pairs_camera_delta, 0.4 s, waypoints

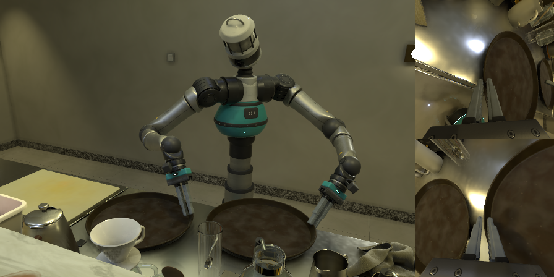R -65 242 1123, 27 95 -17, -88 32 35, 11. L 348 276 1111, -59 80 -14, -76 -60 -25, 8. Camera 629, 1 -95 -31

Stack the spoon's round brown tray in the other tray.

R: position x=+49 y=-10 z=+12 rotation rx=+0.0 ry=-0.1 rz=+0.1 grip=+15 | L: position x=+0 y=-1 z=+0 rotation rx=-0.4 ry=+0.1 rz=+0.0 grip=-8
